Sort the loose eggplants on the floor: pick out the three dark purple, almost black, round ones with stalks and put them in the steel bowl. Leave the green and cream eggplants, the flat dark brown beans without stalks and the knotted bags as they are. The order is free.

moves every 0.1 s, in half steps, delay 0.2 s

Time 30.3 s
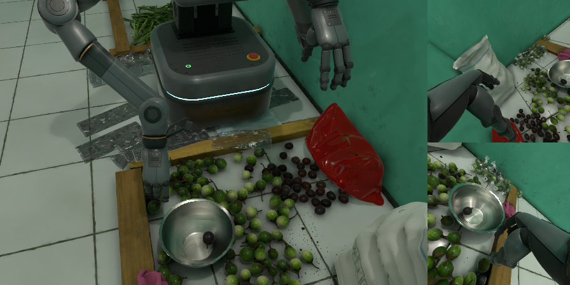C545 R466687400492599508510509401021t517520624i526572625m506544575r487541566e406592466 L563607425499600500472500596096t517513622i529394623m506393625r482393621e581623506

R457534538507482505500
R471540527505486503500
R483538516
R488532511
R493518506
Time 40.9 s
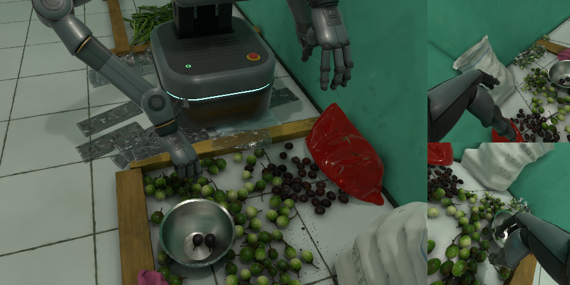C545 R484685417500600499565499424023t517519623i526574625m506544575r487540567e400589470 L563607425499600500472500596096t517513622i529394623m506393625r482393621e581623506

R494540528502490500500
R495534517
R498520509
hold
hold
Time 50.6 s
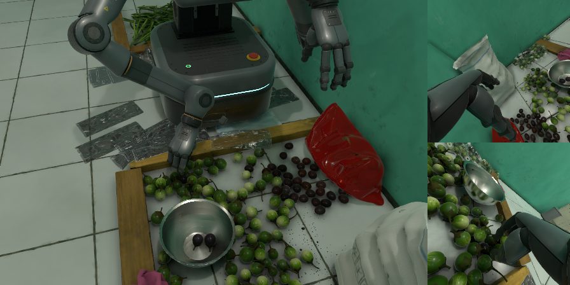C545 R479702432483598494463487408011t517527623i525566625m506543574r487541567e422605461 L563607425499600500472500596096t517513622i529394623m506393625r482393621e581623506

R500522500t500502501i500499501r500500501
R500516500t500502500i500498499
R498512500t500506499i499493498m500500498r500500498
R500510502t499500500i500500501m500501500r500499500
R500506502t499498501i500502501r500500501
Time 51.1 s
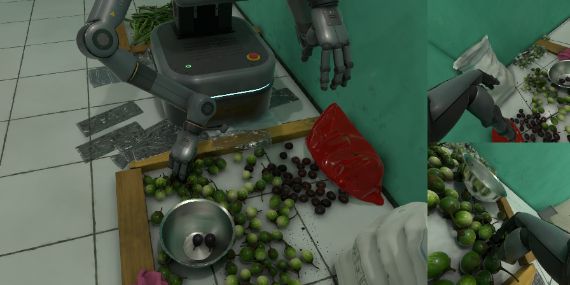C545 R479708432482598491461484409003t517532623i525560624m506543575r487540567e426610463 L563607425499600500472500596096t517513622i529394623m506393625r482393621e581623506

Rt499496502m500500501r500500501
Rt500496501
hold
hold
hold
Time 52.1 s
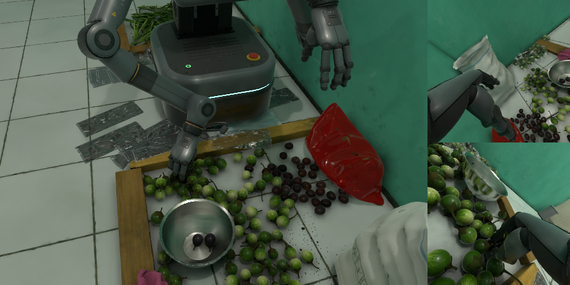C545 R479709432482598491461484409006t517530624i525561625m506544575r487540567e429608460 L563607425499600500472500596096t517513622i529394623m506393625r482393621e581623506

R500500500t500501500e546458458
Re551458461
Re556456464
R500500502t500499500i500501500e561458469
Rt500494500i501507500e545470480
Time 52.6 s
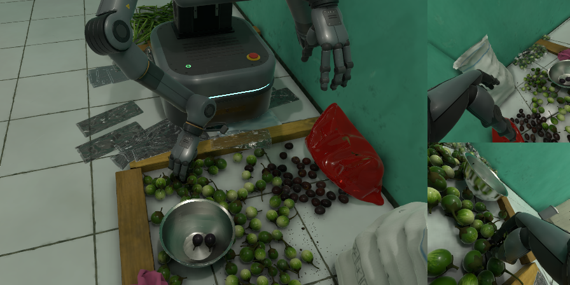C545 R479709432482598491461484409005t517531624i525561625m506544575r487540567e442597449 L563607425499600500472500596096t517513622i529394623m506393625r482393621e581623506

R500500502t500494500
R501502504t500495500
R501504506
R501506506
R502510508
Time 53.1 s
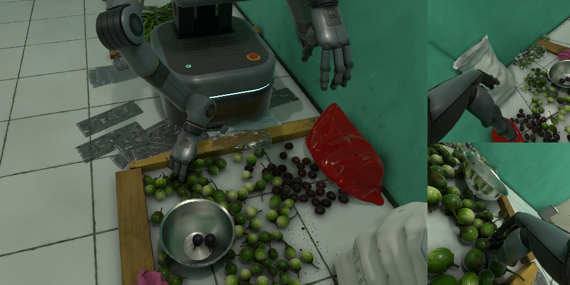C545 R479710433482598491461484409014t517525624i525568625m506544575r487540567e448593447 L563607425499600500472500596096t517513622i529394623m506393625r482393621e581623505

R502512508
R502514510
R500516510i500498500e513508503
R499514506e518504500
R500506500
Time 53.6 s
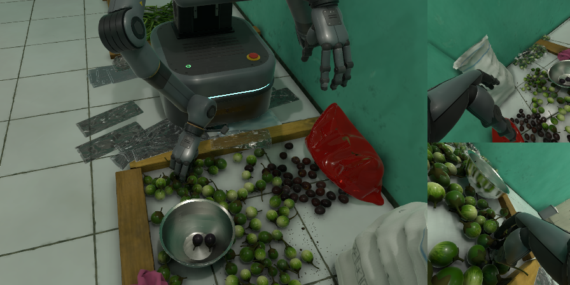C545 R480713435482598491461484409015t517525624i525569625m506544575r487540567e449596448 L563607425499600500472500596096t517513622i529394623m506393625r482393621e581623506

hold
hold
hold
Re520492496
R502500502e543480491
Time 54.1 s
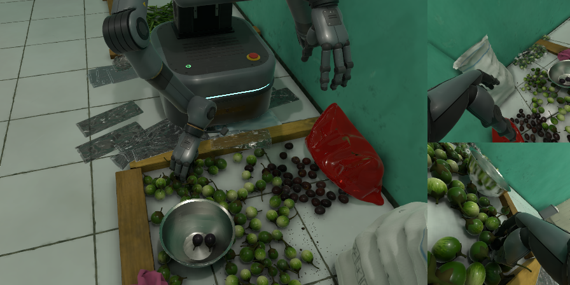C545 R480713435482598491461484409015t517525624i525568625m506544575r487540567e450596448 L563607425499600500472500596096t517513622i529394623m506393625r482393621e581623506

R502500502e555474491
Rt500501500e560474494
Rt500505500
hold
Rt500502499i500496499
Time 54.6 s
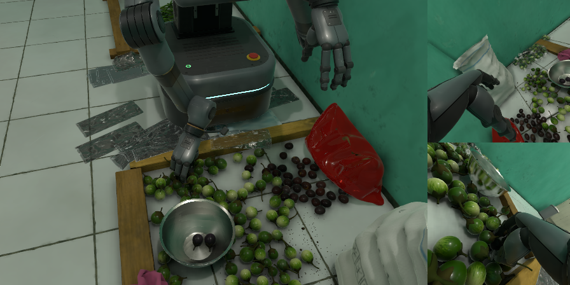C545 R480713435482598491461484409014t517525624i525568625m506544575r487540567e462590446 L563607425499600500472500596096t517513622i529394623m506393625r482393621e581623506

Rt501504499i499491498m500500498r500500498
Rt501508498i499488497m500500497r500500497
Rt501510497m500500497r500500497
Rt501511497m500500497r500500497
Rt502511498m500500497r500500497
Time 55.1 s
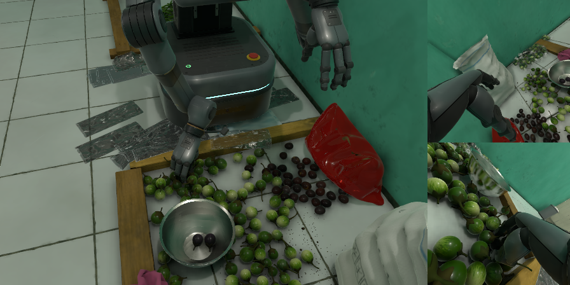C545 R480713435482598491461484409012t516526624i525566625m506544573r487540565e462590446 L563607425499600500472500596096t517513622i529394623m506393625r482393621e581623506

Ri499490497m500500497r500500497
R500498498m500500497r500500497
R500494498
R500488500498500502500m500500497r500501497
R497484505
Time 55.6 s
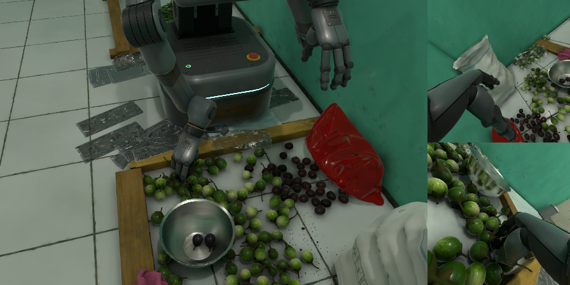C545 R480713435482598491461484409011t516527623i525566625m506544568r487540560e462590446 L563607425499600500472500596096t517513622i529394623m506393625r482393621e581623506

R493478508502500500500m500500497e498478492
R487472507504500499500r500501499e485470489
R485466507508500498500e470462486
R489460504512500498500m500501499r500501499e460458486
R496454499514500497500e449456488
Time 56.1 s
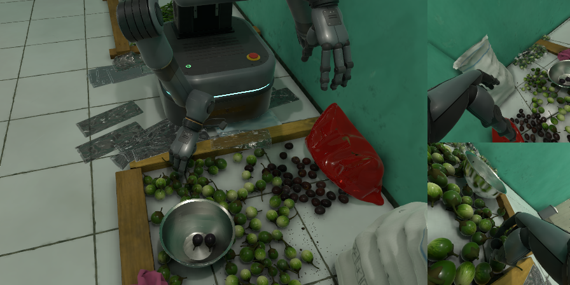C545 R477706437482598494461487409011t516527623i525566625m506544564r487542557e459584443 L563607425499600500472500596096t517513622i529394623m506393625r482393621e581623506

R498452498514500497500e441458492
R500450500511500496500e442462496
R502462500e461478500
hold
hold
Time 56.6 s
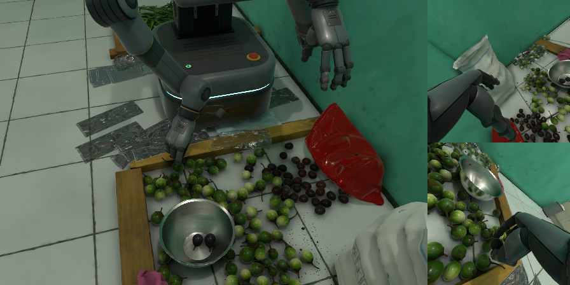C545 R477695437485599503460497408012t516527623i525566625m506545564r486542556e447575441 L563607425499600500472500596096t517513622i529394623m506393625r482393621e581623506

hold
R501486484500494498500e482492502
R502472463502490498500e458484505
R506468440501486494500e439488511
R506474423498484492500e434498516
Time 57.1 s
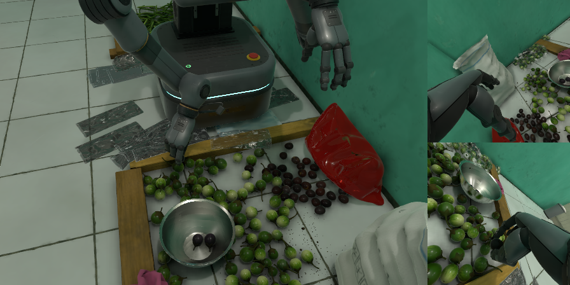C545 R477692435485599503463497407012t516527623i525566625m506545564r486542556e444573442 L563607425499600500472500596096t517513622i529394623m506393625r482393621e581623506

R509484406498480492500t503510497r500501500e439508519
R509492396500478492500e445520522
R508496392500478492500e472512512
R508498392498478490500e498500500
R512500391498476490500e511500496
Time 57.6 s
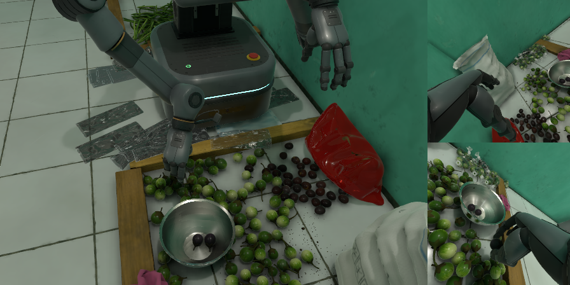C545 R480687411491600502479500402012t517527623i525566625m506545564r486543556e428574446 L563607425499600500472500596096t517513622i529394623m506393625r482393621e581623505

R511504394498478490500e517510494
R512522399498482490500e526528497
R511546414499486494500e540552498
R507566445499492496500e544566503
R504576473e541572510
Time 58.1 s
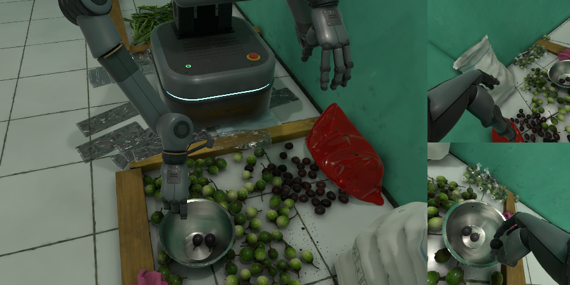C545 R482692381499600500500500400012t517527623i525566625m506545564r486543556e434579445 L563607425499600500472500596096t517513622i529394623m506393625r482393621e581623506

R502574489
R503562495
R504546497
R502534500
R500518500
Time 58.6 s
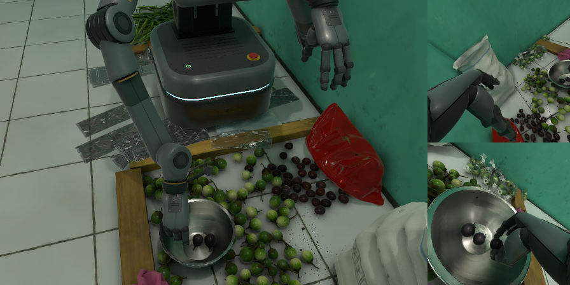C545 R483709376500600500501500400012t517527623i525566625m506545564r486543556e443596448 L563607425499600500472500596096t517513622i529394623m506393625r482393621e581623506

hold
hold
R502502500t501507499i499492498
R505500497t501502500i500497500
R507496494t500499500i500501500
R507490494t500499500i500501500
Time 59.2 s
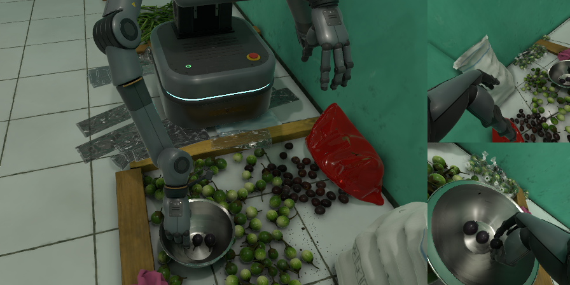C545 R484711376500600500501500400012t517527623i525566625m506545564r486543556e444598449 L563607425499600500472500596096t517513622i529394623m506393625r482393621e581623506

R504480497t500499500i500502500
R500468500t500498500i500502500
R500448498t500497500i500503500e479448480
R502432500m500500502r500499502e475432479
R499414504t500498500m500499505r500499505e464420483
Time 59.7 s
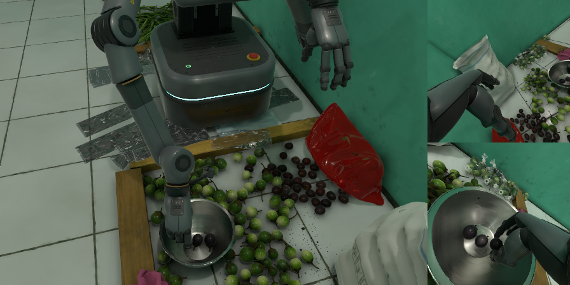C545 R484706375500600500501500400016t517524623i526569625m506545564r486543556e442592447 L563607425499600500472500596096t517513622i529394623m506393625r482393621e581623505

R497404513m500498507r500499505e459412488
R492404530t500499500m500499507r500499505e452412496
R486416552m500500506r500499505e442420508
R481432567502498500500t500499500r500499504e442436514
R480446572r500499503
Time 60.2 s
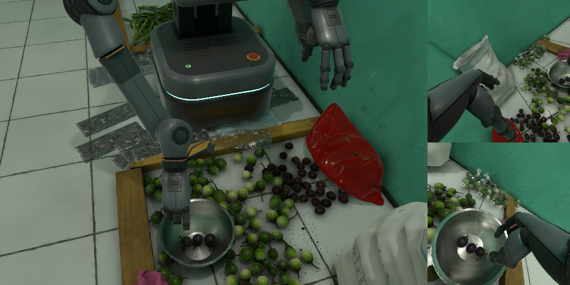C545 R483682380500600499500499400019t517522623i526571625m506543572r487541563e429570445 L563607425499600500472500596096t517513622i529394623m506393625r482393621e581623506

R481460567
R484468559
R487476548
R491480535e471496518
R494490520e482502512
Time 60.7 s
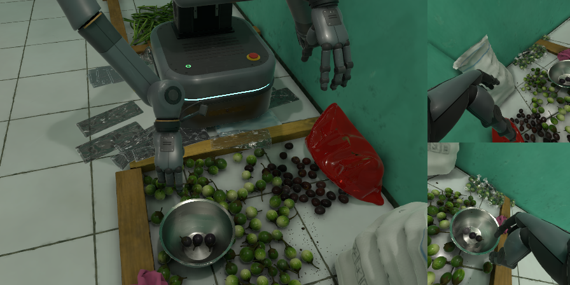C545 R479670396500600499501499400020t517521623i526571625m506544574r487540566e418561450 L563607425499600500472500596096t517513622i529394623m506393625r482393621e581623505

R497498507e495500503
Re500500500
hold
R500500500
hold
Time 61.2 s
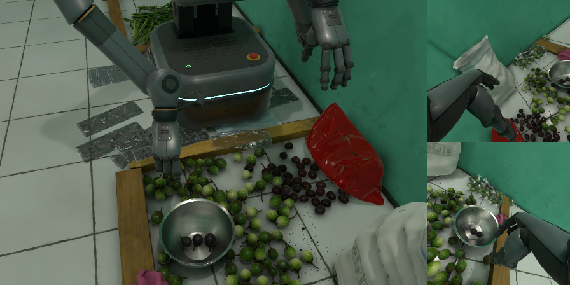C545 R478668401500600500501500400020t517521623i526571625m506544574r487540567e414560452 L563607425499600500472500596096t517513622i529394623m506393625r482393621e581623506

hold
hold
hold
hold
hold
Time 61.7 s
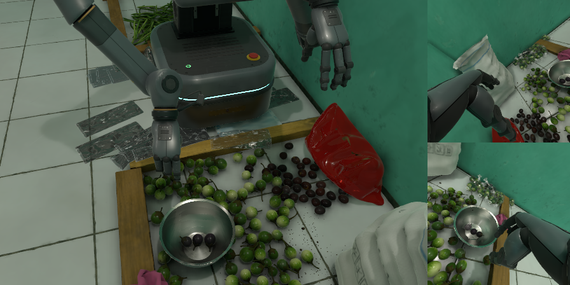C545 R478668401500600500501500400020t517521623i526571625m506544574r487540567e414560452 L563607425499600500472500596096t517513622i529394623m506393625r482393621e581623505

hold
hold
hold
hold
hold
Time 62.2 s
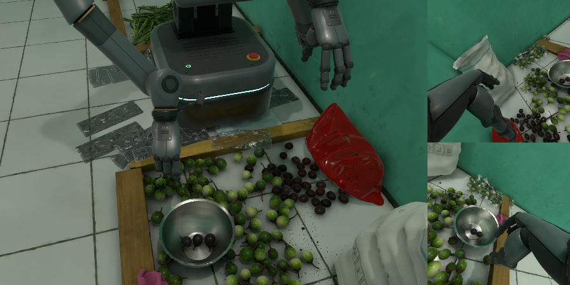C545 R478668401500600500501500400020t517521623i526571625m506544574r487540567e414560452 L563607425499600500472500596096t517513622i529394623m506393625r482393621e581623505

done
